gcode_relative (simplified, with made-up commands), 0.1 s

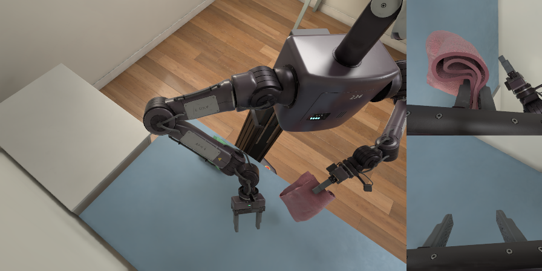R 381 -241 969, 67 -1 -74, -1 -100 0, 70. L 297 37 1022, 31 -74 -59, 21 -56 80, 10. Base. Camera 516 -513 1940, -47 15 -87, 15 98 9

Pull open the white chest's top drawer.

T2 G91 G1 X10.0 Y4.8 Z1.6 A0.5 B0.2 C-1.8 S5.0
